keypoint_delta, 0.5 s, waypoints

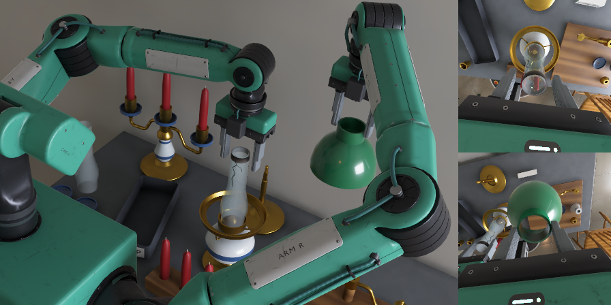R 291 680 996, 0 100 0, 85 0 -52, 55. L 90 794 1017, 0 100 -1, 85 0 -52, 61. Camera 1105, 5 61 79, 100 -8 0

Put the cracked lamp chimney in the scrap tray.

R499499500510500494493500504 L500530499473500517527500484
